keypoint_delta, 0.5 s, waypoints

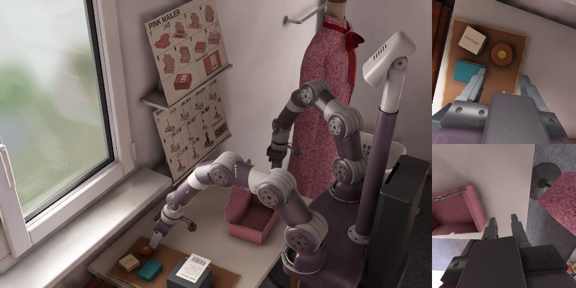R 248 1277 1700, -5 99 -9, 43 10 90, 30. L -212 1306 1347, -36 92 14, 43 3 90, 72. Base. Camera 2151, 0 55 83, 100 0 0

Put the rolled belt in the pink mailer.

R500500500501500500501500500 L478504501493494507503501503 B500500500
